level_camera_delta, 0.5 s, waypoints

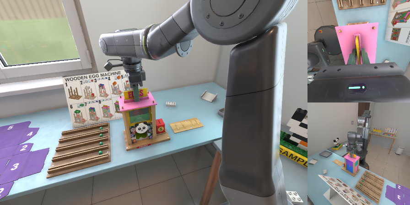R -86 302 513, 0 100 0, -28 0 96, 15. Base. Camera 1303, -2 54 84, 100 3 0

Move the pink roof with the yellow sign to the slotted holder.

R481460494500501500485 B500500500
